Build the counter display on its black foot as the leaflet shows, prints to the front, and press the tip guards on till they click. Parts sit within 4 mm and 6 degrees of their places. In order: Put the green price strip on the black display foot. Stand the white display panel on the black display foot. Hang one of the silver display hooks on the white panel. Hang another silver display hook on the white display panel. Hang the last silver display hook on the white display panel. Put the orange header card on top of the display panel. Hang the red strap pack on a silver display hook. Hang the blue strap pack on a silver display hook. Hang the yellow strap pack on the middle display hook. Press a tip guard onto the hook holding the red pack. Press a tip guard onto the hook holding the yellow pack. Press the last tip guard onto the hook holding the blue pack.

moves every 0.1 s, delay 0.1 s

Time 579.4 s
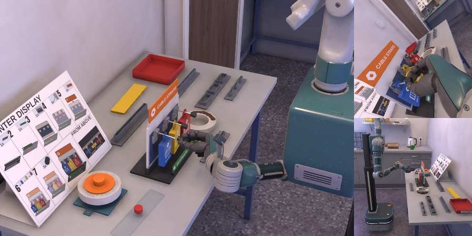C534 R505747584414515548549501587008t514535624i523558625m507558626r490543555l478542551e607755568

R500500498500501500500
R499500497500502499500
R497500497500502498500
R496500499500503498500
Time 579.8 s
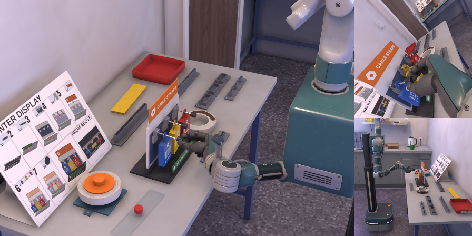C534 R504747583415516550551501586008t514535624i523558625m507558626r490543555l478542551e606755567

R495500500
R494499501
R494498501500500500500
R495497501499500499500
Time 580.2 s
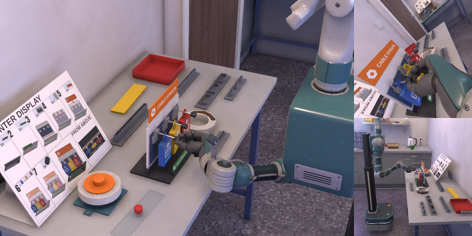C534 R502747584416517552553500585008t514535624i523558625m507558626r490543555l478542551e603756566

R495496501499500497500
R495495502498500496500
R495495502498500496500
R495496501498500497500
